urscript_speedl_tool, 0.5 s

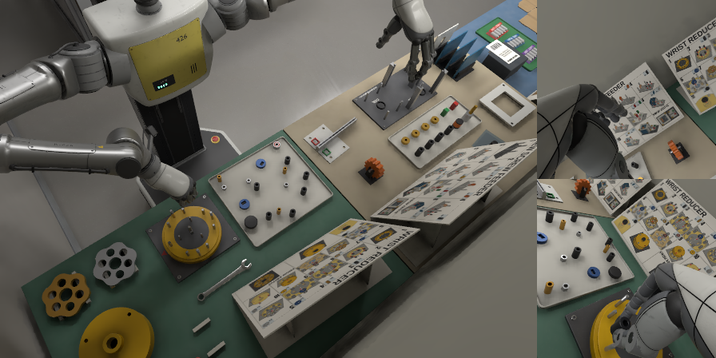R -194 909 417, -1 100 0, 92 1 -38, 4, tips 16 36 134, 17 64 135, 7 49 68, -11 46 60. L 333 620 655, 0 100 0, -60 0 80, 104, tips 9 10 133, 25 -112 135, 7 -113 135, -11 -113 131. Base. Camera 1025, 4 88 46, 100 -4 0

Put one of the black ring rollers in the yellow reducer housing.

speedl(in_tool([-0.029, -0.011, 0.046, -0.01, 0.01, -0.10]), a=5) # right
rq_move(255) # right
set_thumb([0.000, 0.000, 0.000]) # right
set_index([0.000, 0.000, 0.000]) # right
set_middle([0.000, 0.000, 0.000]) # right
set_ring([0.000, 0.000, 0.000]) # right
speedl(in_tool([0.000, -0.001, 0.001, 0.00, 0.00, 0.00]), a=5) # left
rq_move(0) # left
set_thumb([0.000, 0.000, 0.000]) # left
set_index([0.000, 0.000, 0.000]) # left
set_middle([0.000, 0.000, 0.000]) # left
set_ring([0.000, 0.000, 0.000]) # left
set_base([0.000, 0.000, 0.000])
